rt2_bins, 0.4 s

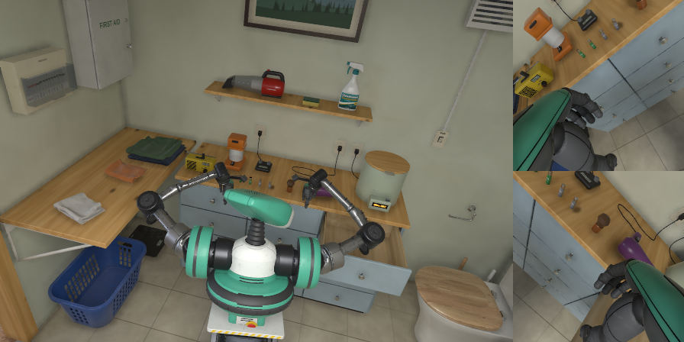R 523 -244 1015, -10 0 -99, 99 0 -10, 55, tips 15 12 125, 21 82 126, 4 81 125, -13 82 122, -28 84 110. L 490 144 1010, -10 2 -100, -98 15 10, 55, tips 15 -12 125, 21 -82 125, 4 -81 125, -13 -82 121, -28 -85 109. Base. Camera -864 48 2011, 85 -2 -52, 4 -99 10

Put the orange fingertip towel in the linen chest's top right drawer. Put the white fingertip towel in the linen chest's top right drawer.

0 128 128 128 128 128 128 109 128 128 128 128 128 128 128 128 128 128 128 128 128 128 128 128 128 128 128 128 128 108 128 128 128 128 128 128 128 128 128 128 128 128 128 128 128 145 129 138
